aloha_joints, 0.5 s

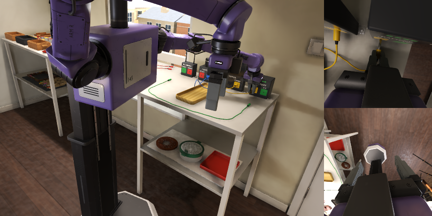R joints 152 29 43 106 -14 -89 74, 448 -137 294, 0 0 -100, 0 -100 0, 94. L joints 70 72 99 63 -88 -84 96, 519 671 49, 9 36 -93, 97 -25 0, 13. Torso joints 808. Base. Camera 540 -715 537, -35 82 -45, 91 42 5
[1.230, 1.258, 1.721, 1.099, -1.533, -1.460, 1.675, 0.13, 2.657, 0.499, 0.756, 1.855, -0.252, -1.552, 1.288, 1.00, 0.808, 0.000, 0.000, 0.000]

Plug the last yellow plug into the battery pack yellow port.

[1.192, 1.241, 1.787, 1.061, -1.547, -1.469, 1.643, 0.00, 2.659, 0.499, 0.757, 1.852, -0.249, -1.556, 1.288, 1.00, 0.806, 0.000, 0.000, 0.000]
